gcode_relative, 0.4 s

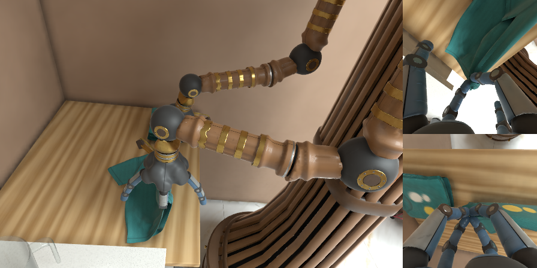R 544 -131 114, 22 -13 -97, 60 80 3, 4, tips 0 -13 176, 13 -2 175, -2 11 175, -14 2 176. L 499 226 180, 0 1 -100, 13 -99 -1, 3, tips 0 15 175, 116 0 177, 0 -7 172, -116 0 177. Camera 415 692 827, 1 -77 -63, -99 -10 12

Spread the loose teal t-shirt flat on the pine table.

T1 G91 G1 X-28.9 Y-4.1 Z-25.3 A0.5 B-2.2 C0.2 S0.0
T2 G91 G1 X-28.9 Y-3.4 Z-24.3 A0.0 B0.0 C0.0 S0.0
